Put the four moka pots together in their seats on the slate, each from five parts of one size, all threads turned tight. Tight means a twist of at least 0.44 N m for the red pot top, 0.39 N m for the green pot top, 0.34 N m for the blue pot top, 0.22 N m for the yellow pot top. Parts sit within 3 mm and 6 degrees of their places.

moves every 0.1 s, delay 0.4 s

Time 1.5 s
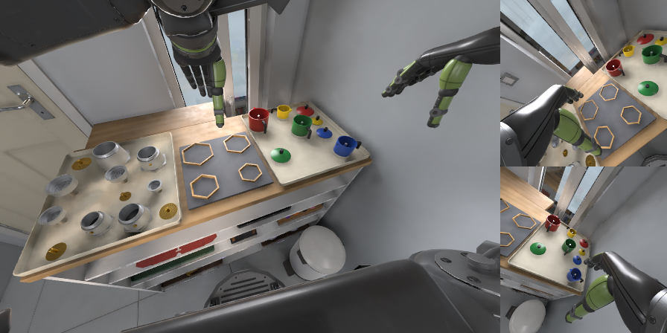C551 R583548332500600501479499598096t515488623i521606624m504606625r487607622l472604602e629544263 L482548330499600499522499402096t515512623i521394624m504394625r487393622l472396602e414514286

hold
Li501500500r500505501
Lm501500500r500528499l501515506
Li502500500m502500500r501560478l505546502
Lr502559452l507563478
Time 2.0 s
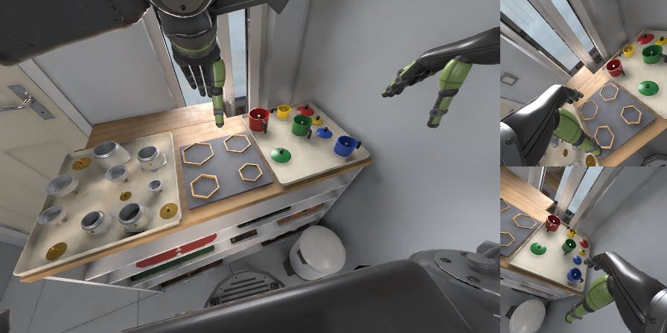C551 R583547332500600501479499598096t515488623i521606624m504606625r487607622l472604602e630544263 L482548330500600499522499402096t515512623i521394624m504394625r487393622l472396602e414515286

Lr504534447l506547454
Lr502508466l504519457
Ll500500479
Ll500498495
L497497499t500498500i500504501m500501500l500500497
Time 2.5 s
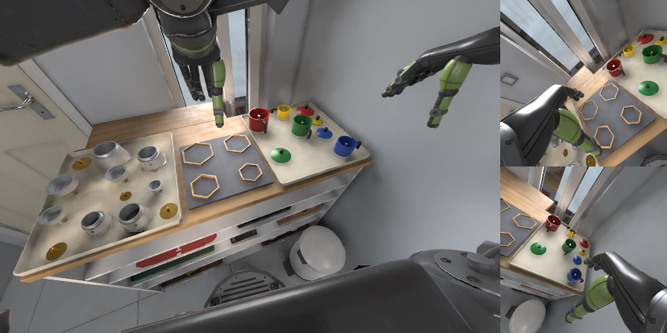C551 R583547332500600501479499598096t515488623i521606624m504606625r487607622l472604602e630544263 L482548330500600499522499402096t515512623i523395624m506394625r490458588l477454594e414515286

L492492501t500489503i500508503m500505501r500500498l501500497
L483492504t500496501i500504501m500503500r500500499l501500498
L470500508500502500500i501500500m500503500
L459509511500504500500r500500501
L454515514501505499500
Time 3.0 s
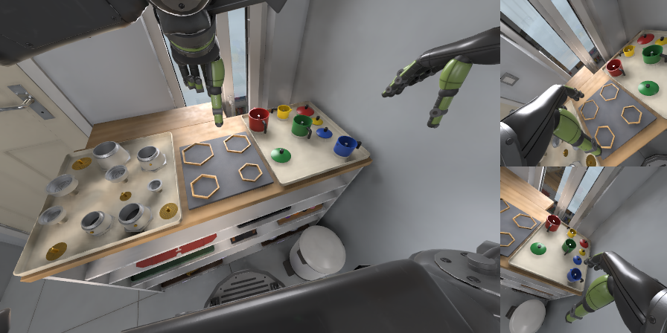C551 R583547332500600501479499598096t515488623i521606624m504606625r487607622l472604602e630544263 L481548331500600499522499402096t515511623i523397625m506394625r490460566l478461561e414514286

L452517515501504499500t500501500
L452519514500504500500e468521483
L453519514500504501500e471518481
L454518514501504500500
L453518515501504500500
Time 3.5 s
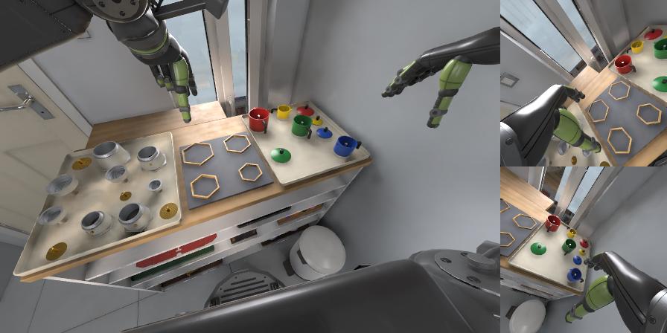C551 R583547332500600501479499598096t515488623i521606624m504606625r487607622l472604602e630544263 L463551337500600500516500401094t515508624i524399625m506398625r490460566l479461559e401521281

L452521515501504500500
L454523514501504500500
L456524513501505500500
L458527513501505500500
L460531512501503500500
